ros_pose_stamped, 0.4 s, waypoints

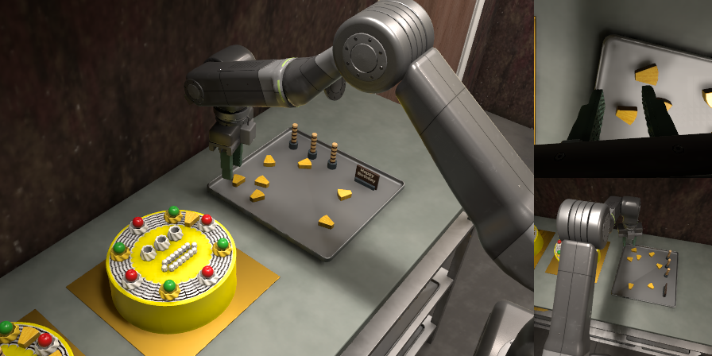R 725 -144 72, 0 0 -100, 17 -98 0, 37. Base. Camera 206 617 813, 38 -67 -64, -85 -52 3
pose: {position: {x: 0.7245, y: -0.1440, z: 0.0717}, orientation: {x: -0.996, y: -0.088, z: 0.001, w: 0.001}}
gripper: {position: 0.0371}
base: {forward: 0.0000, left: 0.0000, turn_left: 0.000}

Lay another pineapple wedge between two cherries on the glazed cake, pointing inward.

pose: {position: {x: 0.7300, y: -0.1751, z: 0.0488}, orientation: {x: -0.997, y: -0.081, z: 0.001, w: 0.002}}
base: {forward: 0.0001, left: -0.0003, turn_left: 0.000}
